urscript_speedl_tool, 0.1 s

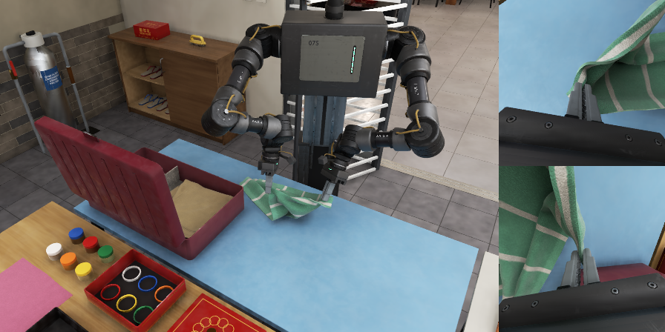R 44 965 1192, -9 94 -33, -23 -34 -91, 7. L 252 965 1140, -37 84 -40, -31 30 90, 3. Base. Camera 1104, -2 58 81, 100 3 0

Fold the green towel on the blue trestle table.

speedl(in_tool([0.000, 0.000, 0.000, 0.00, 0.00, 0.00]), a=5) # right
rq_move(238) # right
speedl(in_tool([0.000, 0.000, 0.000, 0.00, 0.00, 0.00]), a=5) # left
rq_move(247) # left
set_base([-0.001, 0.000, 0.19])
